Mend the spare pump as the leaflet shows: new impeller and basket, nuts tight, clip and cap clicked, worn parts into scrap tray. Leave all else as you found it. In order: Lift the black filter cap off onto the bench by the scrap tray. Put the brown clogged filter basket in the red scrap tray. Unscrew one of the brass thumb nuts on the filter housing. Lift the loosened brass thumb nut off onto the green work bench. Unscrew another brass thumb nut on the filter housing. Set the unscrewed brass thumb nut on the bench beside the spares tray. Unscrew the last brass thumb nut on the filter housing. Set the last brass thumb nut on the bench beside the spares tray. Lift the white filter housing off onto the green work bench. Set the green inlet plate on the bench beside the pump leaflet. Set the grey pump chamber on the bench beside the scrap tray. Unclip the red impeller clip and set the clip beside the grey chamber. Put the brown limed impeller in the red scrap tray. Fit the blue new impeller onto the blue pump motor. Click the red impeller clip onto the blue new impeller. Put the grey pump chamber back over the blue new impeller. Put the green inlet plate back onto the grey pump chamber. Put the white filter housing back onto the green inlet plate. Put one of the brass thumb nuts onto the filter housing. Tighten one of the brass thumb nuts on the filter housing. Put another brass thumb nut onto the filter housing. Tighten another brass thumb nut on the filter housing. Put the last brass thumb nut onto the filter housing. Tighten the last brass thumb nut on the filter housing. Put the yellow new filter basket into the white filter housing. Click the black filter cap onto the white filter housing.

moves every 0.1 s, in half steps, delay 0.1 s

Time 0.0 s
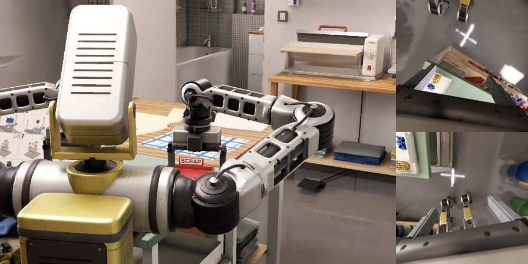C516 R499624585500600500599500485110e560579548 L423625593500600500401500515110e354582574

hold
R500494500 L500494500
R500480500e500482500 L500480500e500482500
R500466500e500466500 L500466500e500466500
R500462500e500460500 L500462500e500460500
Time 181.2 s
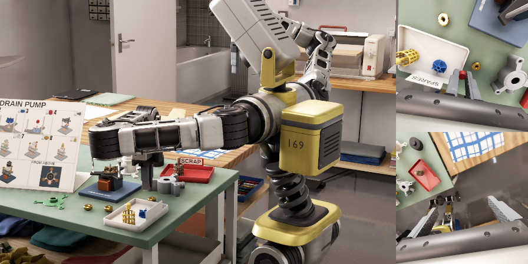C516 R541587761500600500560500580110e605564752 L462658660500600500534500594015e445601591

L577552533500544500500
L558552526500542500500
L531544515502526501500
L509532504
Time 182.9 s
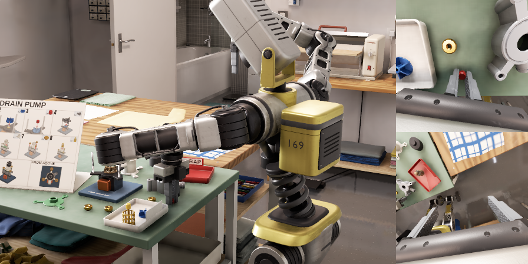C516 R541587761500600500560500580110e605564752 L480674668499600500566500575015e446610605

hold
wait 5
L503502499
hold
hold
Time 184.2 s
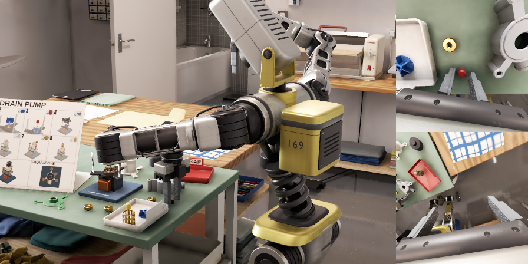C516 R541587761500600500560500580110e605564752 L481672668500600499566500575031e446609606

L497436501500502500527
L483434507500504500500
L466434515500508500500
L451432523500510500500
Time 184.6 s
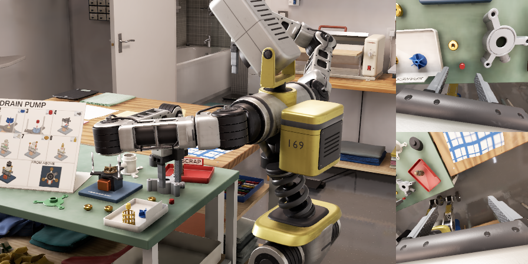C516 R541587761500600500560500580110e605564752 L478657669500600500568500574058e445603606

L442430527500510500500
L438428530500510500500
L436432531500512500500
L428450534500512500500
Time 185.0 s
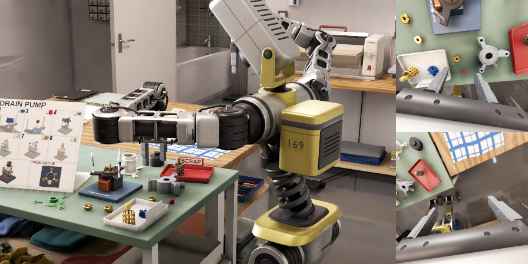C516 R541587761500600500560500580110e605564752 L465641675500600500573500568058e444595606

L417472537500510500500
L411484541500510500500
L410488543500510500500
L413488542502510501500
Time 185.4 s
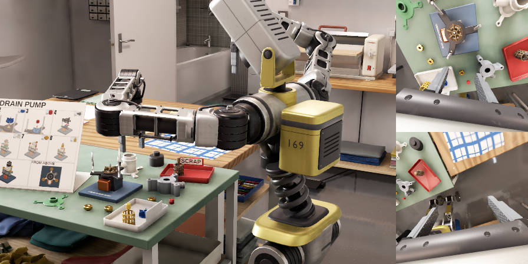C516 R541587761500600500560500580110e605564752 L447635684501600500579500562058e445591611

L420492536501510503500
L439506528501510503500
L460520518501510503500
L479518510
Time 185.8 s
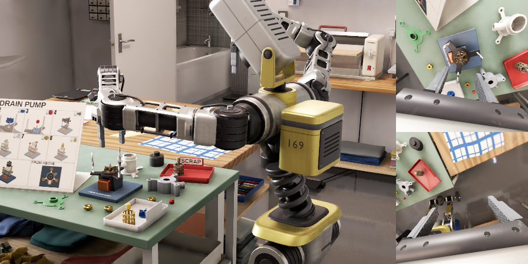C516 R541587761500600500560500580110e605564752 L432635691501600500583499555058e448590621

L494506504
hold
L500500500500500500500
hold
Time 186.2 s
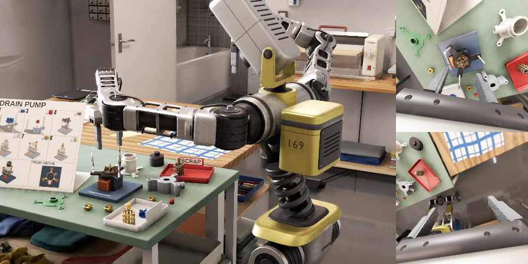C516 R541587761500600500560500580110e605564752 L430636692500600500584500554058e448591622

hold
L500526500
L500554500
L500574500
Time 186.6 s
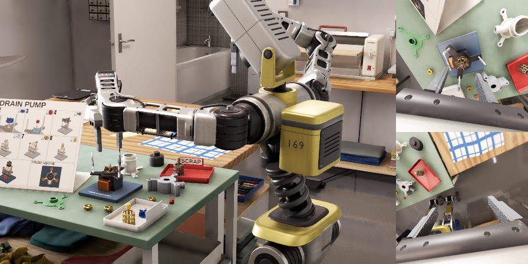C516 R541587761500600500560500580110e605564752 L430640692500600500584500554058e448592622

L500574500
L500562500
L500544500
L500524500
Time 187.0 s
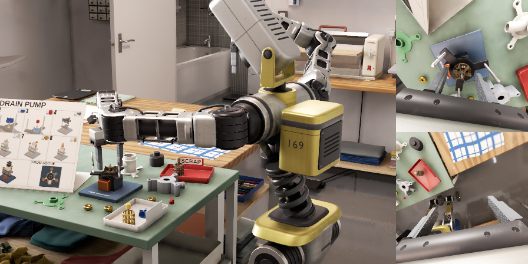C516 R541587761500600500560500580110e605564752 L430654692500600500584500554058e448599622

hold
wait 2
L500500500500502500460
L500500500500502500460
L500500500500500500460
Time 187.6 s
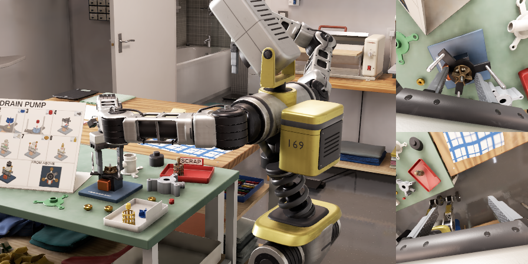C516 R541587761500600500560500580110e605564752 L430656692500600500584500554055e448600622

L500500500500500500490
L500490500500500500490
L500472500500500500490
L500454500
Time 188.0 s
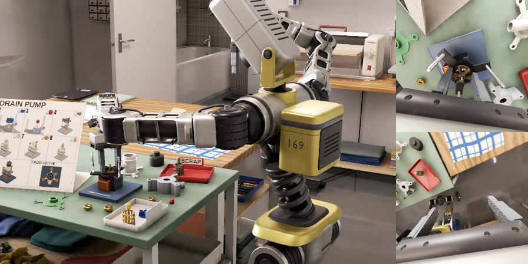C516 R541587761500600500560500580110e605564752 L430656692500600500585500553041e448600622

L500440500
L500432500
L500432500
L513440506
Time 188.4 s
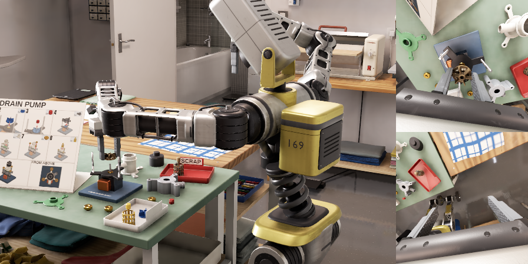C516 R541587761500600500560500580110e605564752 L430643692500600500585500553041e448594622

L534450517500498500500
L557470530
L578496541500496500500e512492530
L590516544e515496538
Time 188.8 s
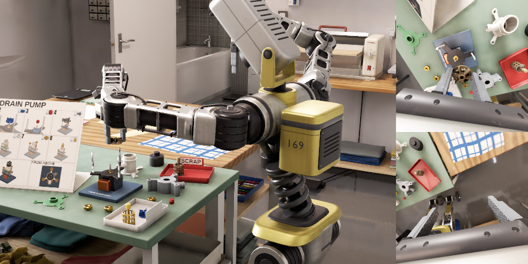C516 R541587761500600500560500580110e605564752 L435633694500600500584500554041e449589625

L592522545500498500500e517506537
L592522545500498500500
L592522545500496500500
L592526545
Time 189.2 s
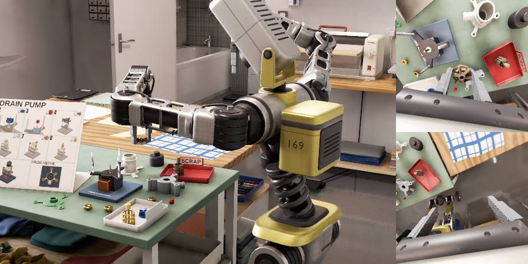C516 R541587761500600500560500580110e605564752 L457637705500600500583500556041e453590633

L589526546501498498500
L589526546501498498500
L590528544500496500500
L590526544
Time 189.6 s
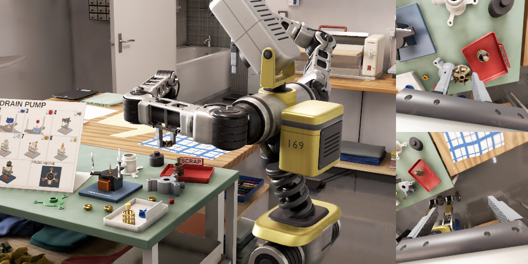C516 R541587761500600500560500580110e605564752 L477642715500600500582500558041e460593645

L586524542500498500500
L574526536500498500500
L552530526500496500500
L529524514
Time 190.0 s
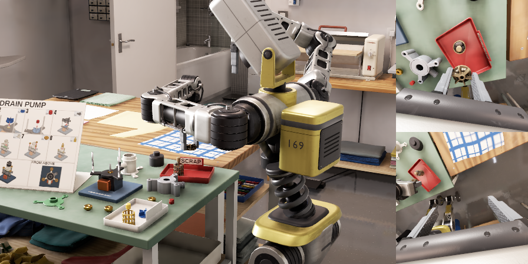C516 R541587761500600500560500580110e605564752 L494647723500600499581501559041e472595656

L511510505
hold
L500500500
hold
L499512502
